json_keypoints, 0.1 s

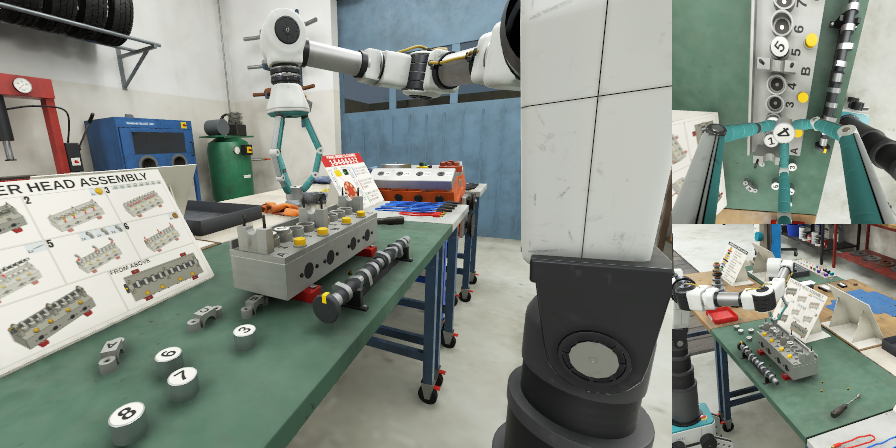R 498 -165 1003, 0 0 -100, -93 36 0, 29, tips 0 -20 198, 18 11 199, -19 11 199. Base. Camera 49 368 1083, 53 -82 -23, -84 -54 -4
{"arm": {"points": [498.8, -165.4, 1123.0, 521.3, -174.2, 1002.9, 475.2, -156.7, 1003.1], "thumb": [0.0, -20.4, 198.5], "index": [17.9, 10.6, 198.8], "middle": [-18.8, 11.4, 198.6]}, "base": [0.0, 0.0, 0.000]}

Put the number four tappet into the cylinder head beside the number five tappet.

{"arm": {"points": [520.5, -221.5, 1092.6, 535.5, -230.0, 972.6, 504.2, -214.9, 972.6], "thumb": [0.0, -7.0, 195.0], "index": [-1.0, -1.3, 191.8], "middle": [0.1, -0.5, 191.7]}, "base": [0.0, 0.1, 0.000]}
